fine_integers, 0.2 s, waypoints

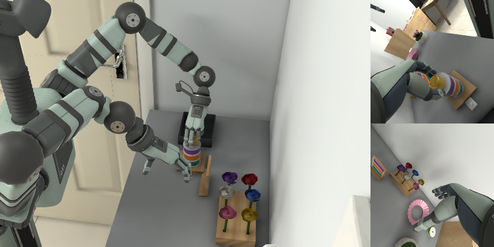R 411 -103 306, 0 0 -100, 100 0 0, 81, tips 13 -10 103, 18 89 104, 3 90 105, -11 90 102. L 465 234 114, 0 0 -100, 21 98 0, 41, tips 12 -13 104, 20 -66 105, 6 -66 105, -8 -34 55. Base. Camera 483 -870 1112, -3 76 -65, 100 4 1
41059,-10261,30582,-22203,-22219,42,8060,1252,-1036,10329,1775,8899,10427,330,8963,10528,-1055,8990,10218,46507,23377,11438,-3265,-31231,52,4127,1245,-1256,10435,2004,-6649,10538,553,-6638,10549,-819,-3428,5468,0,0,0

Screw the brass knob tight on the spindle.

41071,-10344,30571,-22208,-22222,26,8060,1251,-1033,10330,1776,8897,10428,329,8961,10529,-1056,8988,10219,46516,23177,11438,10467,-29666,-59,4150,1216,-1221,10433,1986,-6648,10532,565,-6657,10549,-822,-3425,5515,6,-39,4
